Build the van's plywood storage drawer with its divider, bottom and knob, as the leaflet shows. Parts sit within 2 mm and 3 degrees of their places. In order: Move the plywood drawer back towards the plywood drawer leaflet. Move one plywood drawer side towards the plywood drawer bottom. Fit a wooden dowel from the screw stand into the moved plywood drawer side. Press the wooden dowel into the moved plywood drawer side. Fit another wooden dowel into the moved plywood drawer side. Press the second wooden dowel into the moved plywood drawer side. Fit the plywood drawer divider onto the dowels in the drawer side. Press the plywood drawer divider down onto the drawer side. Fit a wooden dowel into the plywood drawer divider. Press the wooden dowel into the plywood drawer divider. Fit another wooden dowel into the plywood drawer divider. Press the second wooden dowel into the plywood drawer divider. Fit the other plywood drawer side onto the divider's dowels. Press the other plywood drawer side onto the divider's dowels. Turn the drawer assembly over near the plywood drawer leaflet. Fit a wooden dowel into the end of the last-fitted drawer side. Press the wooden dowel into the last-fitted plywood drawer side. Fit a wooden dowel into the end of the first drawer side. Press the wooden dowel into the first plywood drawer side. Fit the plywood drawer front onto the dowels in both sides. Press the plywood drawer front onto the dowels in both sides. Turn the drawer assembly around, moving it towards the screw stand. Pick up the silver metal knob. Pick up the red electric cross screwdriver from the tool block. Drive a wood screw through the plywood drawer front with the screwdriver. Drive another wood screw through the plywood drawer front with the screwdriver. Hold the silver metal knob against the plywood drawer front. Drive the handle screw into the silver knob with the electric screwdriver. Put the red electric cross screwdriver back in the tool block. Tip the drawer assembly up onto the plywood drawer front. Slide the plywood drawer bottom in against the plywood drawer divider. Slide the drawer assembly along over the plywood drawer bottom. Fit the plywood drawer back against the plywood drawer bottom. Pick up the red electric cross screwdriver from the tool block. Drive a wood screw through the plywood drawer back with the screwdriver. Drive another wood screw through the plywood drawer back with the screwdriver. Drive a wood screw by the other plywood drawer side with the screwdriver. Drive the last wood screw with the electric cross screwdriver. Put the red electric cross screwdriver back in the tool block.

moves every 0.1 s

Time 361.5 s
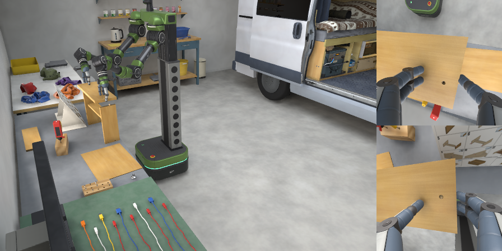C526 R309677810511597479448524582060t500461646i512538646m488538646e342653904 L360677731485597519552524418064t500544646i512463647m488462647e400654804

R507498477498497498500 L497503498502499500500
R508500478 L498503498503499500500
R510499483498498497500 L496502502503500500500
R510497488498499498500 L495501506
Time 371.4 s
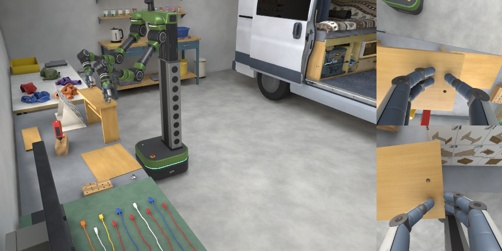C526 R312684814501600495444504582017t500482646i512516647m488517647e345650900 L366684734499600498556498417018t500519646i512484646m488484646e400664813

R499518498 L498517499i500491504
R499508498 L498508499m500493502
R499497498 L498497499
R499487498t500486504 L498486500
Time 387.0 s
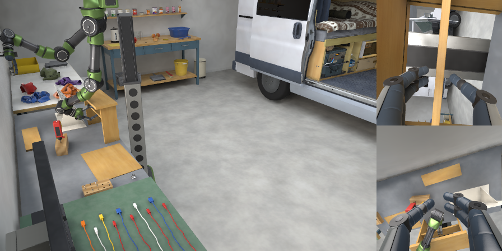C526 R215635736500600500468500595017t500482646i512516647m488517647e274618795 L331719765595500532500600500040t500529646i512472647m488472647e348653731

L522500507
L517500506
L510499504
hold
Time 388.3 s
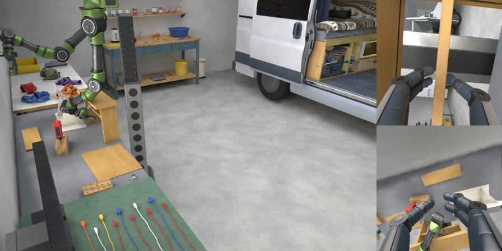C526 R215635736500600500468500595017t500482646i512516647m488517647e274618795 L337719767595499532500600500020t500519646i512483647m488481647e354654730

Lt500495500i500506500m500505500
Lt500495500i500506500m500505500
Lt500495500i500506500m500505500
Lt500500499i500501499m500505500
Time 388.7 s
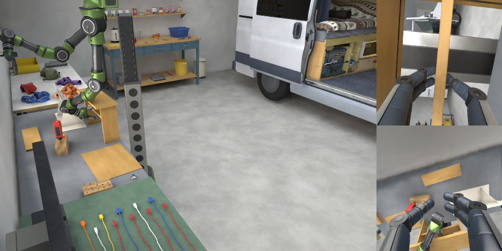C526 R215635736500600500468500595017t500482646i512516647m488517647e274618795 L337719767595499532500600500012t500516646i512487648m488486647e354654730

Lt500498499i500503499m500501500
Lt500481491i500516493m500513494
Lt500466480i500529486m500525487
Lt500458468i500537477m500534479
L500496500t500459469
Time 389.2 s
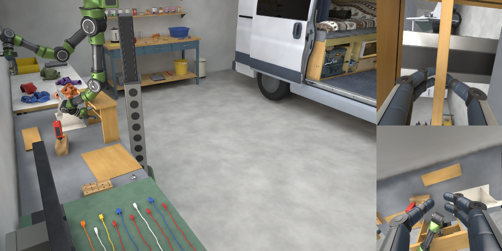C526 R215635736500600500468500595017t500482646i512516647m488517647e274618795 L337719767595499532501600500008t500513645i512488647m488488646e354654730

L500492500t500460470
L500487500
L501484500i500534479m500531482
L501482501500500500500
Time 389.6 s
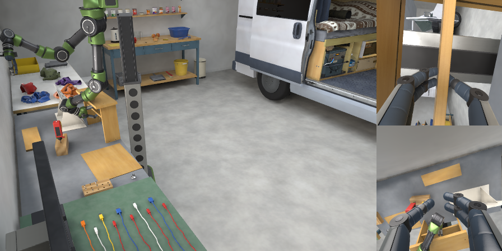C526 R215635735500600500468500595017t500482646i512516647m488517647e274618795 L337717767595500533500600500008t500516645i512491646m488491645e356654729

L501481500
L500484499t500455468m500527482
L500488498
hold
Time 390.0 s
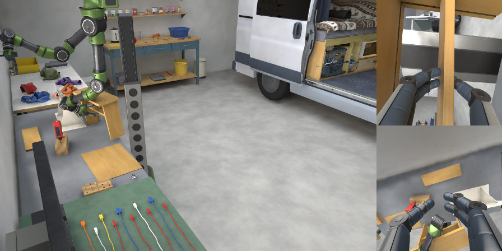C526 R215635736500600500468500595017t500482646i512516647m488517647e274618795 L337714768594501533499600500008t500521646i512496644m488497643e358654728

hold
hold
hold
hold
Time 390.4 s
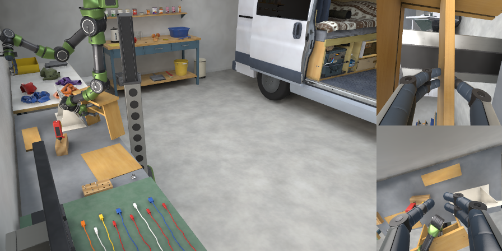C526 R215635735500600500468500595017t500482646i512516647m488517647e274618795 L337713768594500533499600500008t500522646i512497644m488497643e358654728

L499489498499501501500
L499484498499501503500
L499480498499501504500
L500478498499501505500t500450466i500525482m500521486
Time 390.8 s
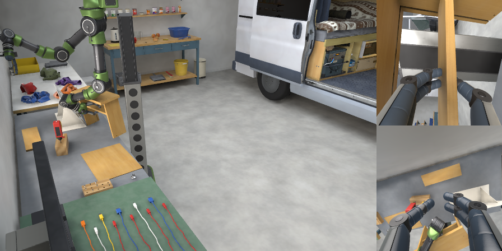C526 R215635736500600500468500595017t500482646i512516647m488517647e274618795 L337710768594505533495600499008t500524646i512499643m488499641e361654728

L500478497499501505500
L500478497499501504500
L500483497
L499488498500501501500t500447465i500522486m500518489
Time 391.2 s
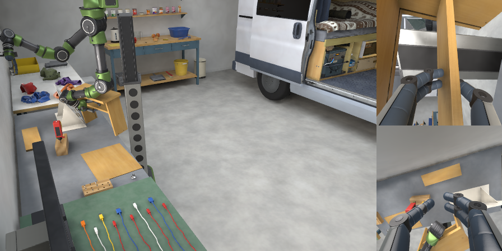C526 R215635735500600500468500595017t500482646i512516647m488517647e274618795 L338706768594510534490599498007t500525647i512501641m488500640e365654726

L499491498
hold
hold
hold
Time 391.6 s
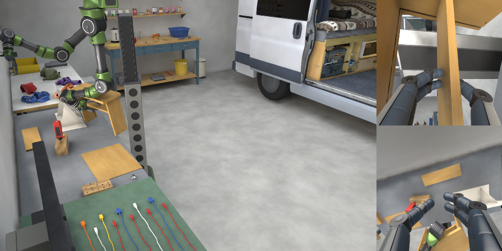C526 R215635736500600500468500595017t500482646i512516647m488517647e274618795 L337706768594510534490599499007t500525647i512501642m488500640e366654726

B499502501
B497509504
B494519509
L501494495499501500500 B491529515
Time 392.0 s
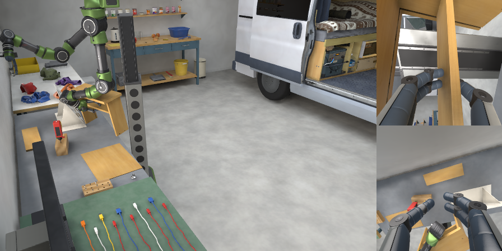C526 R218635730500600499466501594017t500482646i512516647m488517647e276618790 L340706764593510535490599498007t500525647i512501642m488500640e369654723

B487537519
B485545523
B483551526
B481555528
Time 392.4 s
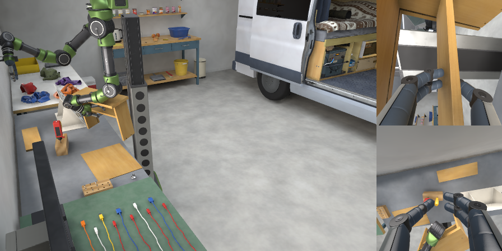C526 R235635698500600500459500591017t500482646i512516647m488517647e287618766 L354706742590510542490599498008t500525647i512501642m488500640e384654706

B479558529
B479560530
B480559530
B480557530
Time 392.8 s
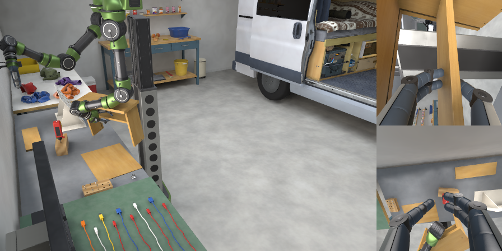C526 R256635668500600500452500588017t500482646i512516647m488517647e304618736 L371706721586510549490599497008t500525647i512501642m488500640e406654684

B481554528
B483549525
B486542522
B488535518
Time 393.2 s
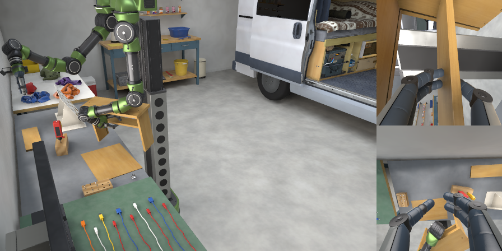C526 R280635636500600500445500583017t500482646i512516647m488517647e321618712 L391706699582510556490599496008t500525647i512501642m488500640e426654668

B491526513
B495517508
L497490501
hold
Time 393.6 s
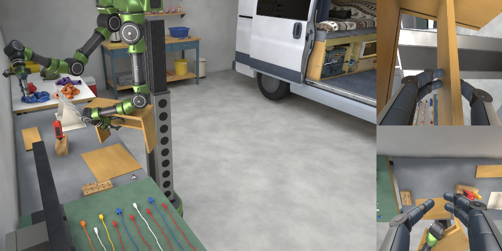C526 R287635630500600500443500582017t500482646i512516647m488517647e327618703 L395705694581510558490599496008t500525647i512501642m488500640e433654662

hold
hold
hold
hold
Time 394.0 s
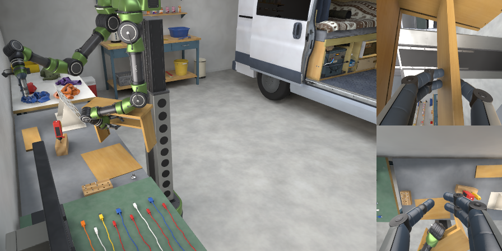C526 R285635631500600499443500582017t500482646i512516647m488517647e327618703 L394705696581510558490599496008t500526647i512501642m488500640e434654663

hold
hold
hold
hold
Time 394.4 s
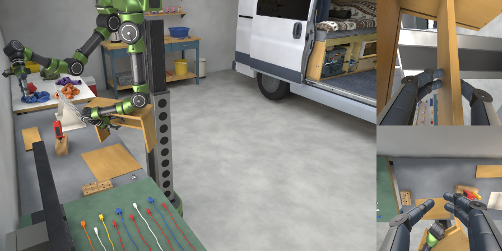C526 R286635630500600500443500582017t500482646i512516647m488517647e327618703 L395705695581510558490599496008t500526647i512501642m488500640e434654663

hold
hold
hold
L496495499500496500500
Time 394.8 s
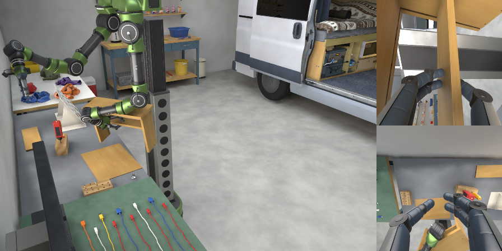C526 R286635630500600500443500582017t500482646i512516647m488517647e327618703 L395705695581510558490599496008t500525647i512501642m488500640e434654663

L491494497499491500500
L486494496499488501500
L484494496498487500500
L485494497498487500500
